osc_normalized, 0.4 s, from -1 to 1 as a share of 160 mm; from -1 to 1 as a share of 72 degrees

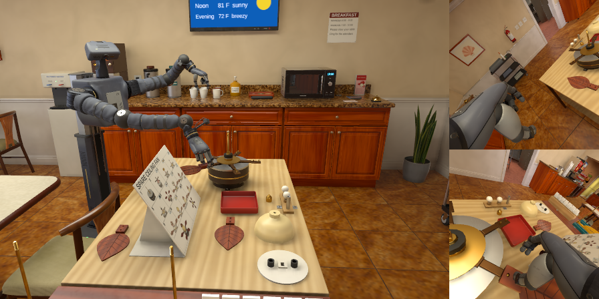R 808 -223 904, 11 15 -98, 80 -60 0, 44, tips 15 17 124, 24 76 126, 7 77 126, -10 40 66, -22 38 59. L 519 372 1177, 18 0 -98, -98 -1 -18, 37, tips 15 -11 124, 15 -82 125, 7 -43 74, -10 -40 66, -22 -39 60. Base. Camera 1395 -1477 1437, -35 88 -32, 93 36 -1

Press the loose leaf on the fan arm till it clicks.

[0.005, -0.003, -0.023, 0.003, -0.003, -0.002, 0.08, 0.000, 0.000, 0.000, 0.000, 0.000, 0.000, 0.000, 0.000, 0.000, 0.000, 0.000, 0.000, 0.000, 0.000, 0.000, 0.000, 0.000, 0.000, 0.000, 0.000, 0.000, 0.22, 0.000, 0.000, 0.000, 0.000, 0.000, 0.000, 0.000, 0.000, 0.000, 0.000, 0.000, 0.000, 0.000, 0.000, 0.000, 0.000, 0.000, 0.000]
